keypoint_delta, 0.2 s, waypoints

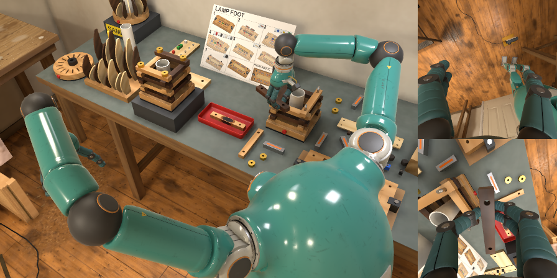R 207 893 1016, 0 100 0, -84 0 -54, 18, tips 0 -17 145, 12 18 146, -12 18 146. L -391 754 601, 0 100 1, 84 -1 54, 126, tips 0 75 145, 12 -74 147, -12 -74 147. Base. Camera 1112, -4 73 69, 100 5 0

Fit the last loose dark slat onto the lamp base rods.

R567505520482500498519500500t500518492i500485495m500485495 L500500501500501498500499498 B500500500
